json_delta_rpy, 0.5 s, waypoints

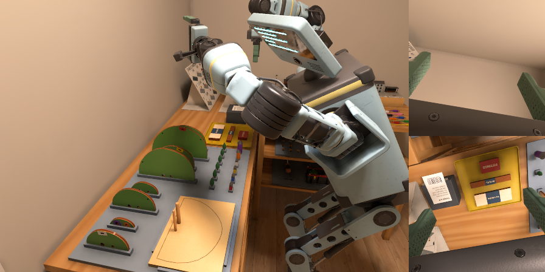R 352 -251 395, 0 0 -100, 0 100 0, 110. L 579 57 518, 61 -78 14, -7 13 99, 110. Base. Camera 288 1016 635, 21 -86 -46, -97 -23 -2

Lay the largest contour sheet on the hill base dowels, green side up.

{"right": {"position": {"x": -0.1, "y": -0.1, "z": 0.1}}, "left": {"position": {"x": 17.8, "y": 69.7, "z": -103.2}, "rotation": {"roll": -14.3, "pitch": 51.2, "yaw": 16.4}}, "base": {"forward": 0.1, "left": 0.1, "turn_left": 0.0}}
